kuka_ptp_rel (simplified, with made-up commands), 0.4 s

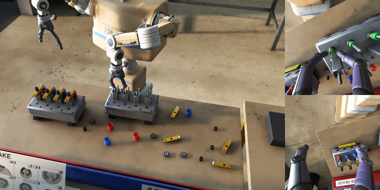R joints 143 43 -116 118 -84 37 69, 324 -307 299, 0 0 -100, 0 100 0, 126, tips 0 -74 146, 0 74 147. L joints 111 9 -112 118 -65 9 103, 304 113 124, 0 0 -100, 7 100 0, 24, tips 0 21 146, 0 -20 147. Torso joints 505. Base. Camera 1243 768 1142, -64 -34 -68, -48 88 1

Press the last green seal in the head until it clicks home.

L: PTP_REL {A1 1.17, A2 0.16, A3 1.00, A4 0.41, A5 -0.48, A6 1.39, A7 0.48}
L: GRIP(24.2)
